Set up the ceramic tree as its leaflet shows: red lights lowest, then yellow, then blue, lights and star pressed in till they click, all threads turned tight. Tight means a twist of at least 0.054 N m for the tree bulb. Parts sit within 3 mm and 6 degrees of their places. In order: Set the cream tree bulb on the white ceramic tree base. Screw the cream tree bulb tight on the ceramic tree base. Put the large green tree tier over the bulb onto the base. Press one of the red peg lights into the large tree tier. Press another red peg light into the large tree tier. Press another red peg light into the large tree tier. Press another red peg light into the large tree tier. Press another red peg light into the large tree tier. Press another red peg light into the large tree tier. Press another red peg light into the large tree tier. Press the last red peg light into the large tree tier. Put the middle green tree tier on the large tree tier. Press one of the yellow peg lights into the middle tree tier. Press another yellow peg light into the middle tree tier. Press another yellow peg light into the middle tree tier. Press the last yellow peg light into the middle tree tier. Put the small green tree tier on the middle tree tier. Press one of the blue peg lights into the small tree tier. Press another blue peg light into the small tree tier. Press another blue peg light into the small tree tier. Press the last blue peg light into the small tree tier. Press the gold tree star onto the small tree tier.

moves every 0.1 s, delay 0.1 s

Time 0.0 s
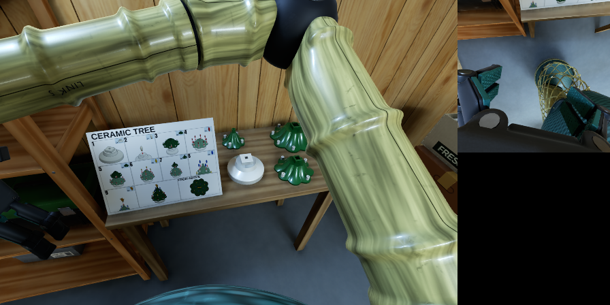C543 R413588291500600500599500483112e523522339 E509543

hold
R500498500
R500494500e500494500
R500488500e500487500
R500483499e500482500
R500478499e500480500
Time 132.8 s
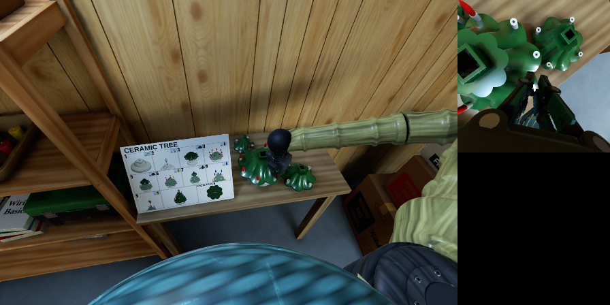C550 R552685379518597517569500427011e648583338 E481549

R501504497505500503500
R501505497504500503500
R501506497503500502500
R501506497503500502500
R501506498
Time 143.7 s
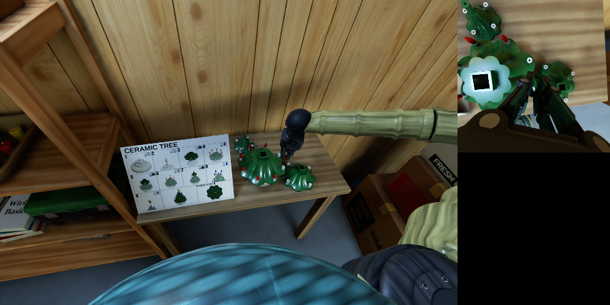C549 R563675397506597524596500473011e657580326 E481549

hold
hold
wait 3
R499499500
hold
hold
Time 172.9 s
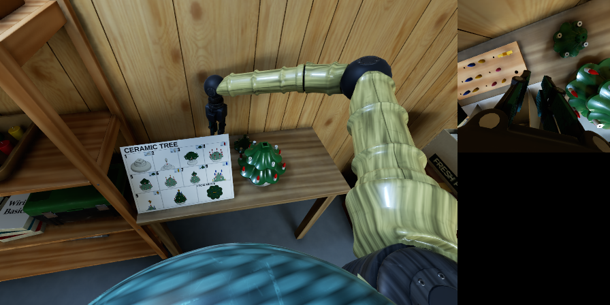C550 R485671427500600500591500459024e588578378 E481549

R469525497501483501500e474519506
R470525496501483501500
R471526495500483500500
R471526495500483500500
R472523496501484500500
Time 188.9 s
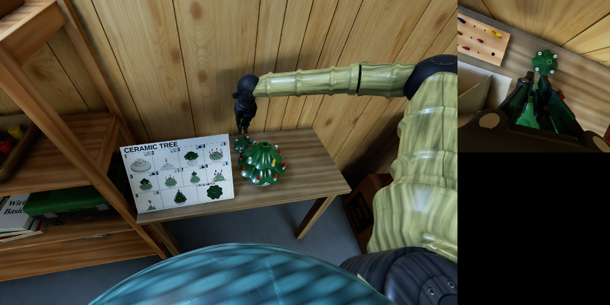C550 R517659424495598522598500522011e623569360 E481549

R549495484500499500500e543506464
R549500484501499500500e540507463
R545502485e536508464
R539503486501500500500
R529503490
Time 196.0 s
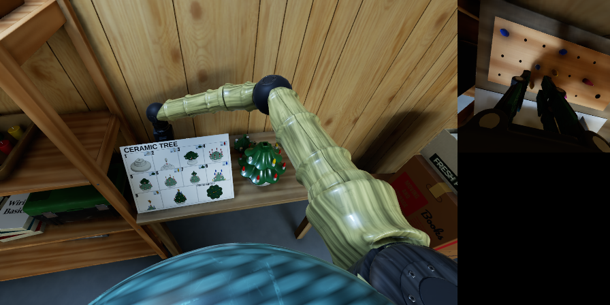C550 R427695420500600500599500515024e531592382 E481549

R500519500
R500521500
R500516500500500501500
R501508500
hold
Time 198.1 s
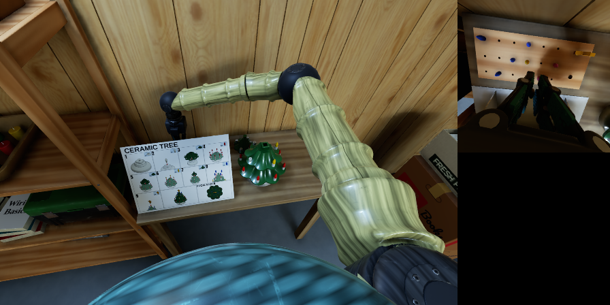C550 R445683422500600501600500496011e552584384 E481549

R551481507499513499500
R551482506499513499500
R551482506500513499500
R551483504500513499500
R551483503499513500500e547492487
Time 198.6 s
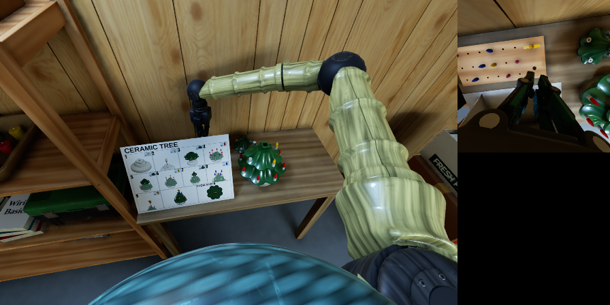C550 R473672425500600501596501472011e578575381 E481549

R551486500499512500500e547495485
R552487498500512499500e546493483
R552488495500513499500
R552490493499513499500
R553490493499513500500
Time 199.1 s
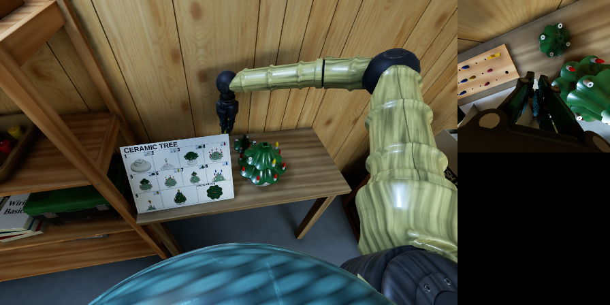C550 R501664425499600501586501450011e603570372 E481549

R552491493499513500500
R548493493500512499500
R543495493500510499500e533503478
R532497494499507500500
R521499496499505500500
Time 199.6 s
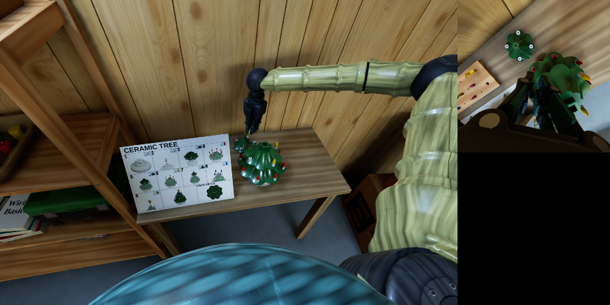C550 R528660421500600501573501431011e626569358 E481549

R510500498500503499500
hold
R499499500
hold
R499500499
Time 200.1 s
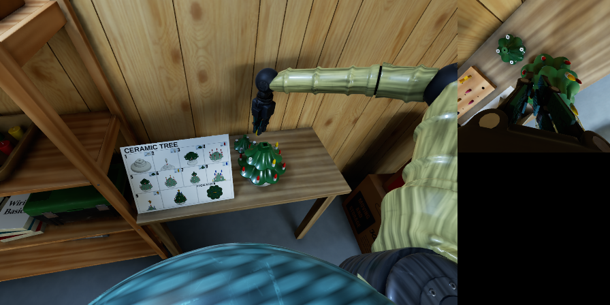C550 R534660420500600500569500428011e630570355 E481549

R497504497500499500500
R495508496
R496511496500499500500
R497513497
R498513498
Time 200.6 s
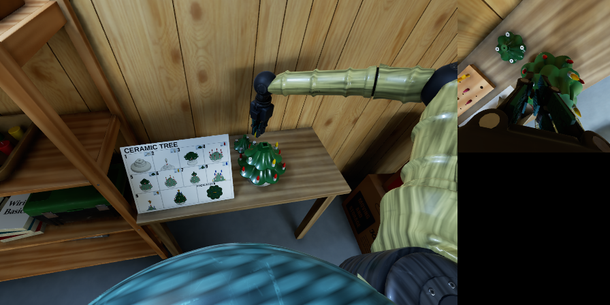C550 R533663419500600500570500429011e629571356 E481549

R499512499
R499510500
R499507500
R500505500
R500505500499500500500
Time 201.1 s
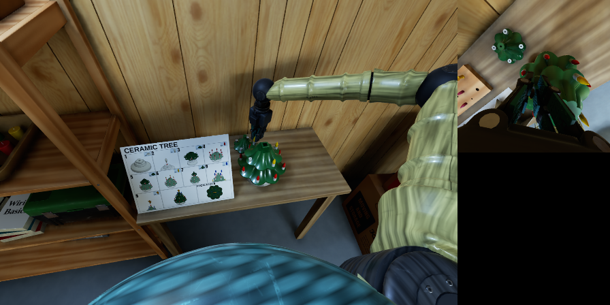C550 R532669418500600500570500429011e628572357 E481549

R499507500499500499500
R499508500499500499500
R500509500499500499500
R500509499
R500508499
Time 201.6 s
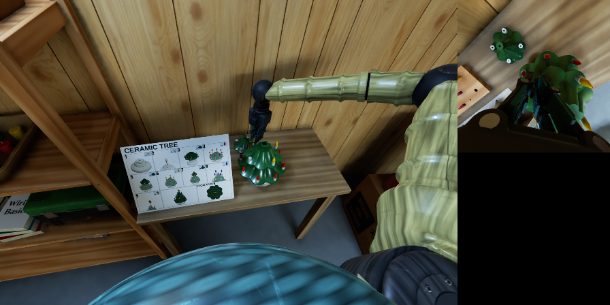C549 R532671419500600498570498429011e627573358 E481549

hold
hold
R501502499501500500500
R501500498
R501500498501500500500
R500500499501500500510
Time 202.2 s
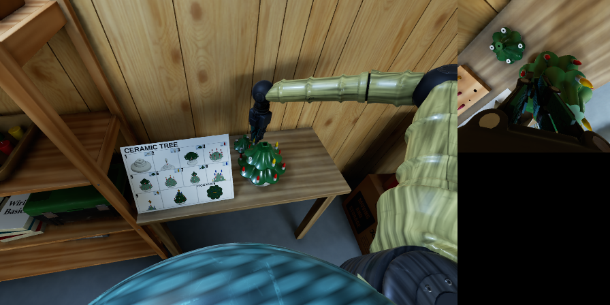C549 R532671418500600499570499429011e627573358 E481549

R500500499501500500507
hold
R500500500500500500500
hold
hold
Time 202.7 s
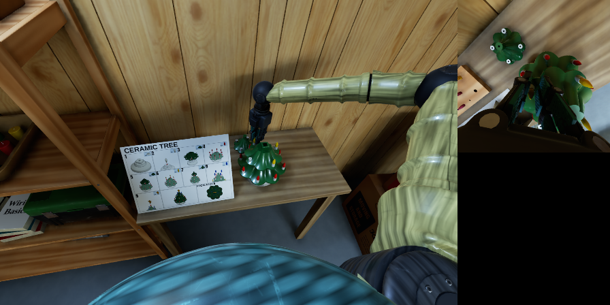C550 R533671418500600500570500429018e628573357 E481549

hold
R500488499
R499478499500501500506
R493474500500504500500e499494500
R486478500500507500500
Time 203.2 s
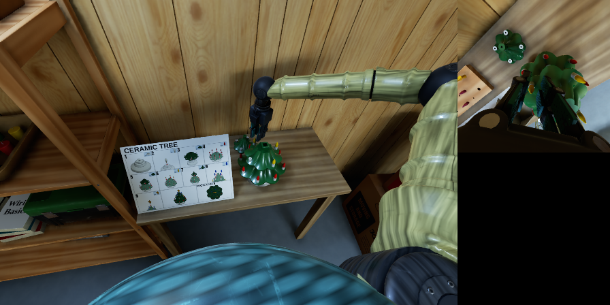C550 R532665418500600500569500428024e629571357 E481549

R480488501500512500500
R476498502500516500500
R474504501499517500500
R474505501500517500500
R473506501500517500500
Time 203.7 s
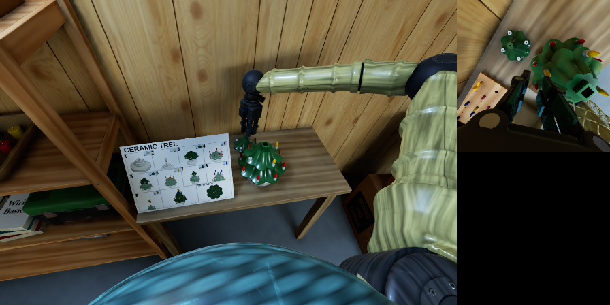C550 R521661419500600500548500412024e622569361 E481549

R473508501500517500500
R472510501500517500500e478505513
R473511501500517500500e479506512
R474510501500517500500e478506512
R473510501501518500500
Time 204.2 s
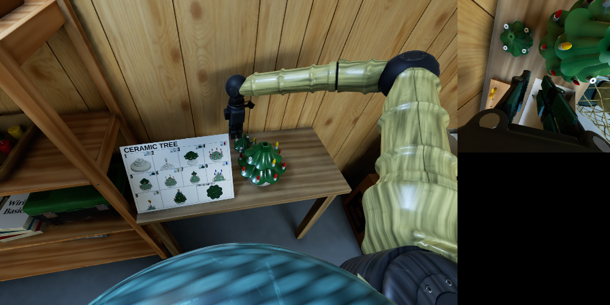C550 R506667420500600500517500402024e609571369 E481549

R473511501501518500500
R473511501500517500500
R473510501500517501500
R473510501501517501500
R474510501501517500500
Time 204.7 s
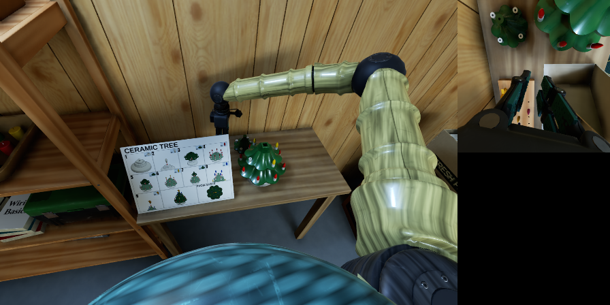C550 R491674421500600500483500401024e596574375 E481549

R473510501500517500500
R473511501500517500500
R473511501500517500500e475509507
R474510501501517500500e477511506
R474510501501517500500e477508505
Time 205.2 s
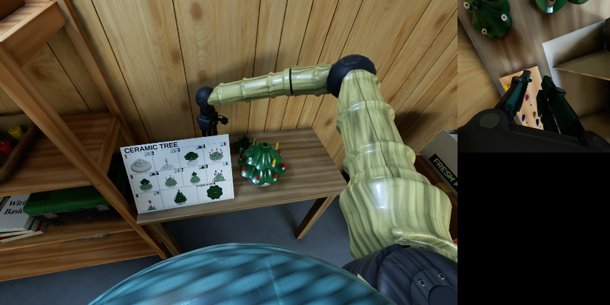C550 R477679422500600500452500412024e581577380 E481549

R473510501500517500500
R473511501500517500500
R473511501501517500500
R474510501501517501500
R474510501500517501500
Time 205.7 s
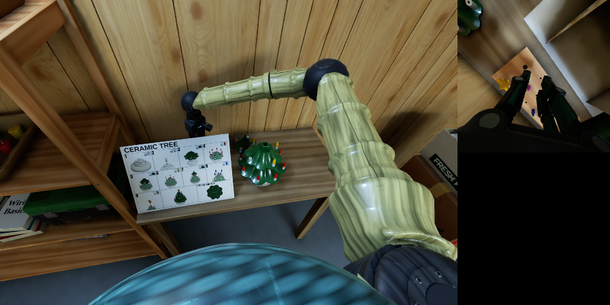C550 R462685423501600500426500432024e567581383 E481549

R473511501500518500500
R473511501501517500500
R473510501501517500500
R474510501500517500500
R474510501500517500500
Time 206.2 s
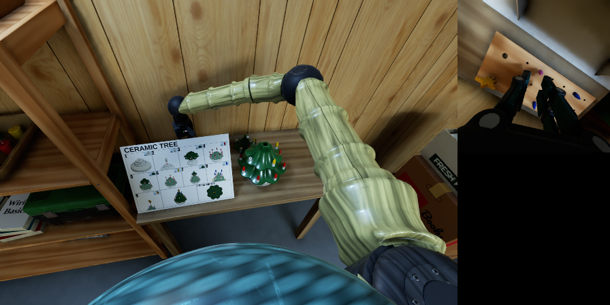C549 R447691424501600500408500460024e552586384 E481549

R477510501501515500500
R480508501501512501500
R486505501500509501500
R492503500500506500500
hold
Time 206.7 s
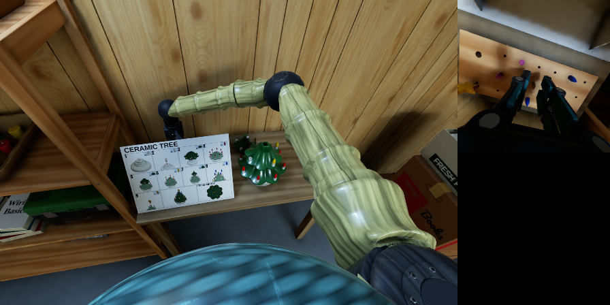C550 R437695425500600499401500483024e540590383 E481549

hold
R500499500
hold
R499502500
R499510500e501509498
R500517499500501500500
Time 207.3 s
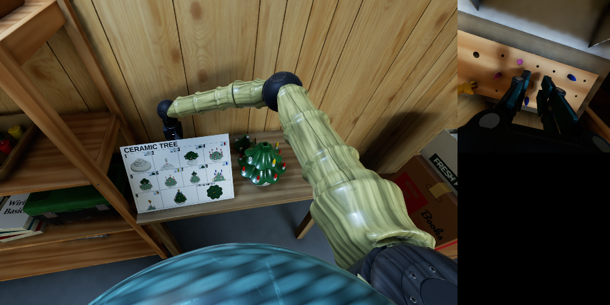C550 R436696425500600500401500484024e538591383 E481549

R501519500
R500517500
R500509500
hold
hold
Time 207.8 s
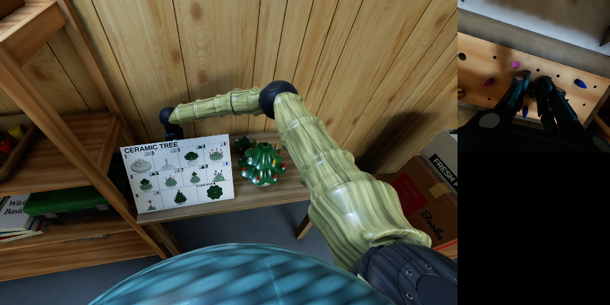C550 R437705425500600500401500485024e537597382 E481549

R500500500501500500476
hold
hold
hold
hold
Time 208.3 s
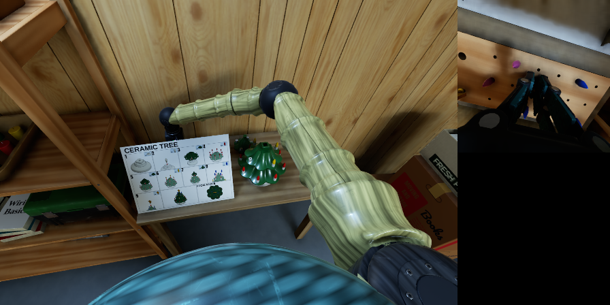C550 R437705425500600501401500485011e537597382 E481549

hold
R499489499
R501477499
R508466499500499500500
R517462498499497500500
R528465497499496500500
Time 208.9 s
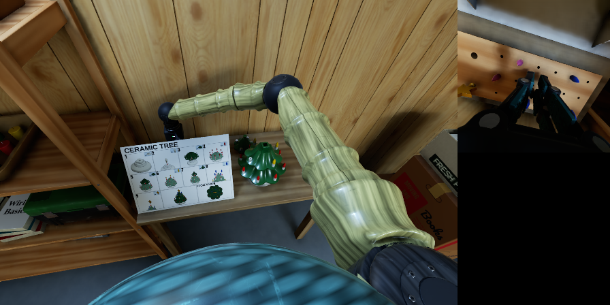C550 R438696424500600501401500484010e541591383 E481549

R538470496499496500500
R544474495499496500500
R547475494499495499500
R548477494499495499500e550485494
R547478494499496499500e549486492
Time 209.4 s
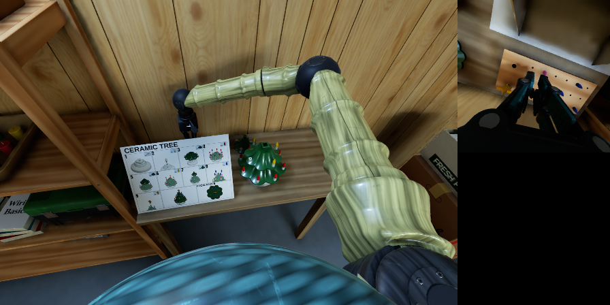C550 R458679422500600501403500477010e563578383 E481549

R548480493499496499500e548486490
R547479493499495500500e547485488
R547481491499495500500e547490486
R548481489500495499500e546490484
R548484486500495499500e548491481
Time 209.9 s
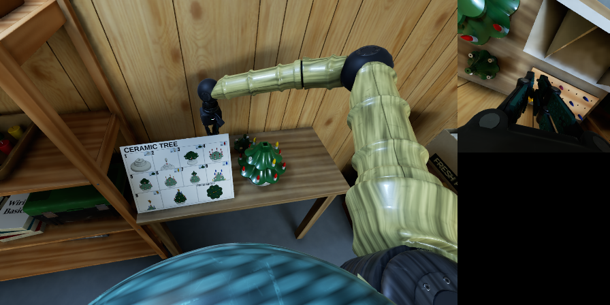C550 R484667418499600500405499468010e590571377 E481549

R546486481499495499500e545494480
R544489475499495499500
R541491470499495499500
R538493465499495500500
R535494463499495500500
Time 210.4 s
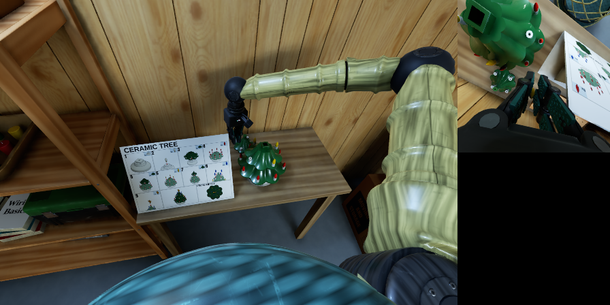C550 R508661406500600501409500460010e615567365 E481549

R532497464499495499500
R527499468499496499500e531505477
R520500476499497499500
R514501484500498499500
R506501492500499500500
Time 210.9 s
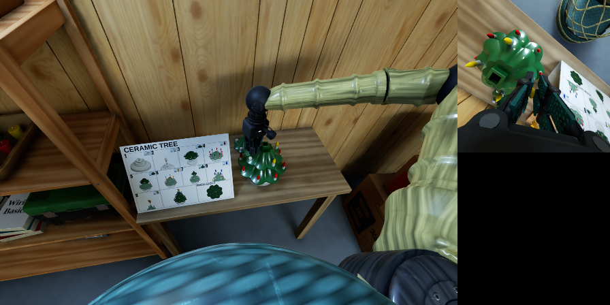C549 R524658388500600501412500452010e634567352 E481549

hold
hold
hold
R499504502500499500500
R497508504
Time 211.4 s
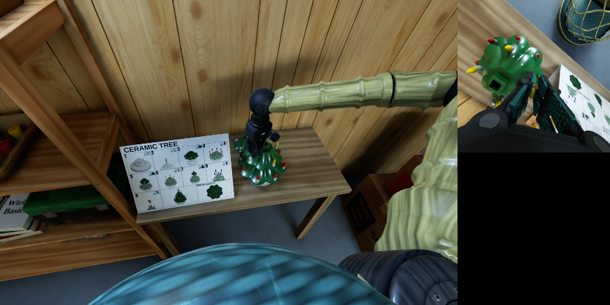C550 R526659386500600500412500452010e636568350 E481549

R496512504
R497514503
R499513501500500500500
R500511500
R500509499
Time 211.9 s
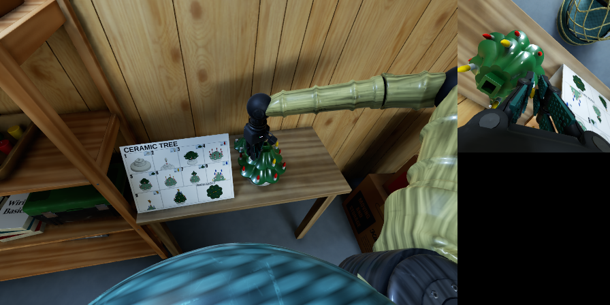C550 R525665388500600500413500451010e633569353 E481549

R499508499
R499506499500500499500
R499505500
R499506499500500499500
R499507499501500499500
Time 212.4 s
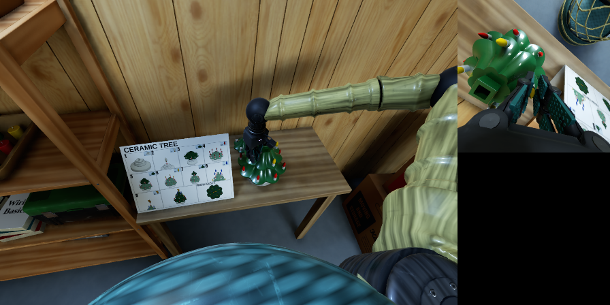C549 R525669388501600500413501451010e632570354 E481549

R500508500
R500509500
hold
hold
hold
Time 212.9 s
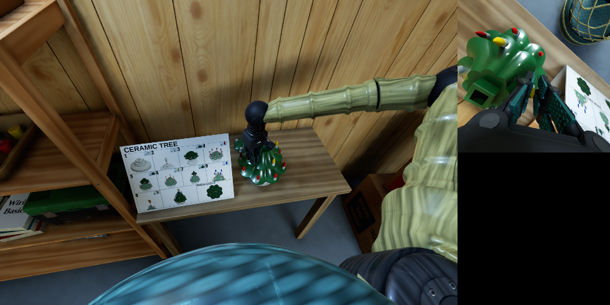C549 R524671388501600502413502451010e631571355 E481549

R501502500499500500500
R501499500
R500499500499500501500
R500500500499500501510
R500500500499500500507
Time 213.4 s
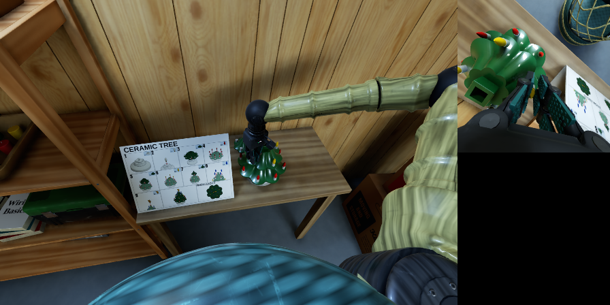C550 R525670388500600501413501451010e632571354 E481549

hold
R499500500500500500500
hold
hold
hold
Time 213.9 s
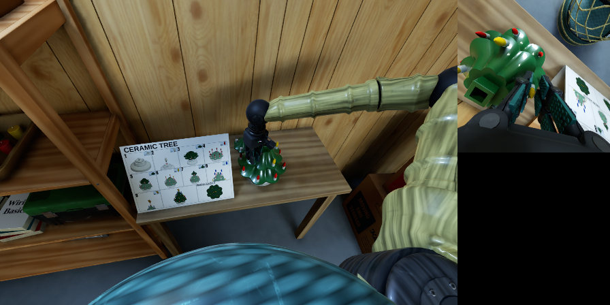C550 R525670388500600500413500451018e632571354 E481549

hold
R500489500
R500478500500499500515e504495496
R499469504500497500500e504493496
R499468510500495500500
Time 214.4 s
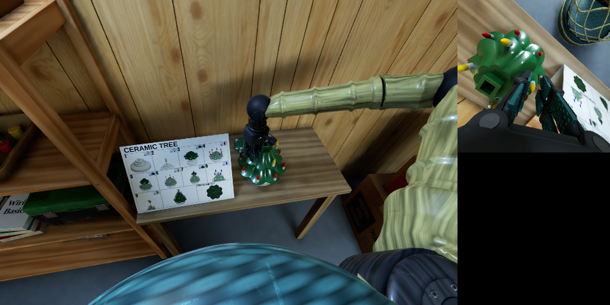C550 R525664388500600500414500450028e633570353 E481549

R498479521500490500500
R497491531500485500500
R497499534500483500500
R497501534500482500500
R498503533500483500500
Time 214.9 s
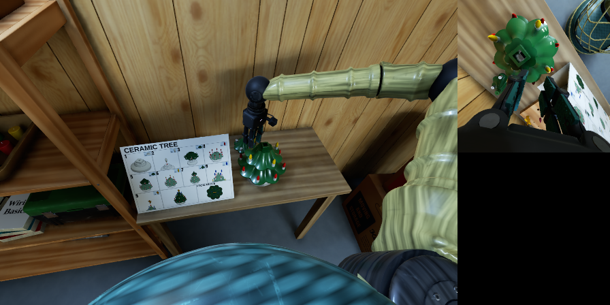C550 R524657403500600500428500430033e630566355 E481549

R497505534501483500500e487504510
R497507534501483500500e485505511
R498508534501483500500e485506511
R498510533501483500500
R497515532501482500500
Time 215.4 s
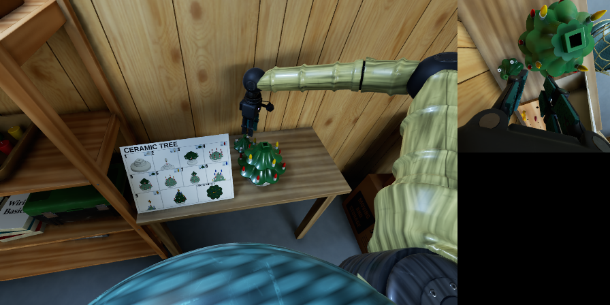C550 R523661422500600499455499411033e622568361 E481549

R497523533501482500500
R497531534501483500500
R498533532501485500500
R498530527501487500500
R498522519501490500500
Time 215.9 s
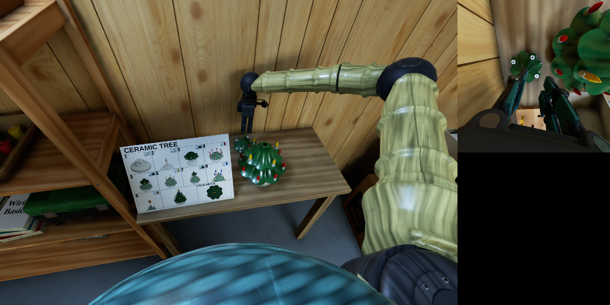C550 R522675439500600499485499401033e610574368 E481549

R498514512501494500500
R499507505501497500500
hold
R500499500
hold
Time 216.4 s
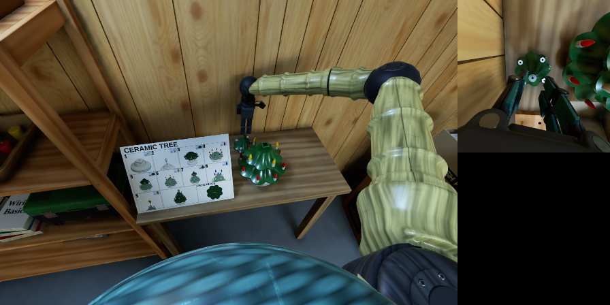C550 R522681444500600499493499400033e605578371 E481549

R499501500
R499509500501499500500
R500518501
R500523501
R500524500500499500500
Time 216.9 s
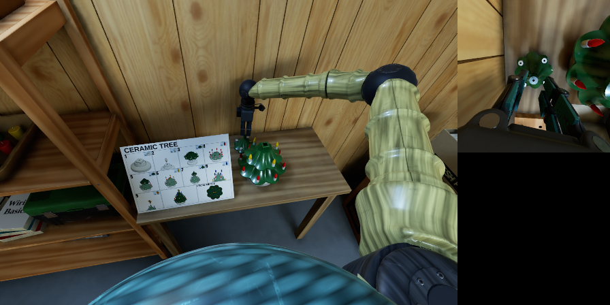C550 R522686445500600500494500400033e604580372 E481549

R499520499
R499515499
R500507500
R500501500
hold
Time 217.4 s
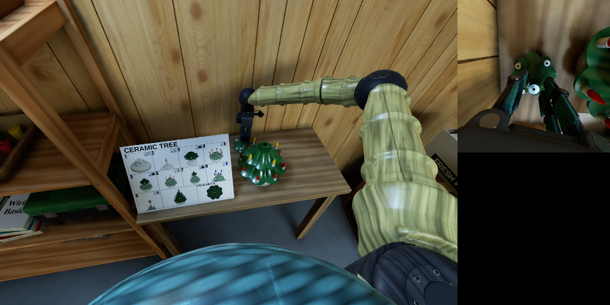C550 R522694445500600500495500400033e602584373 E481549

R499499499500500500467
hold
hold
R500500500
hold
